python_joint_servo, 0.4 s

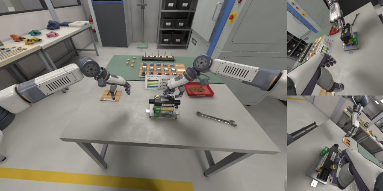R joints 97 51 -101 92 122 -59 -51, 553 -179 121, 0 -1 -100, 13 99 -1, 14, tips 17 26 106, 17 68 108, 7 44 74, -10 40 66, -21 39 59. L joints 82 43 -78 97 91 -60 -9, 576 102 129, 0 0 -100, -49 87 0, 71, tips 15 -4 125, 21 -89 126, 4 -89 126, -12 -90 122, -28 -92 108. Torso joints 556. Base. Head -2 43. Camera 132 -4 533, 73 -3 -68, -4 -100 0
right.servo_j([1.702, 0.883, -1.758, 1.603, 2.133, -1.032, -0.884])
right.gripper.move(0.014)
right.move_thumb(0.017, 0.026, 0.106)
right.move_index(0.017, 0.068, 0.108)
right.move_middle(0.007, 0.044, 0.074)
right.move_ring(-0.010, 0.040, 0.066)
right.move_little(-0.021, 0.039, 0.059)
left.servo_j([1.436, 0.751, -1.364, 1.688, 1.582, -1.052, -0.158])
left.gripper.move(0.071)
left.move_thumb(0.015, -0.004, 0.125)
left.move_index(0.021, -0.089, 0.126)
left.move_middle(0.004, -0.089, 0.126)
left.move_ring(-0.012, -0.090, 0.122)
left.move_little(-0.028, -0.092, 0.108)
torso.move(0.556)
base.move(0.000, 0.000, 0.000)
head.move(-0.043, 0.749)

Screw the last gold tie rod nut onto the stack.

right.servo_j([1.635, 0.603, -1.686, 1.205, 2.273, -1.638, -1.750])
right.gripper.move(0.015)
right.move_thumb(0.017, 0.027, 0.106)
left.servo_j([1.438, 0.752, -1.362, 1.688, 1.584, -1.054, -0.158])
left.move_thumb(0.015, -0.003, 0.125)
left.move_middle(0.004, -0.090, 0.126)
torso.move(0.555)
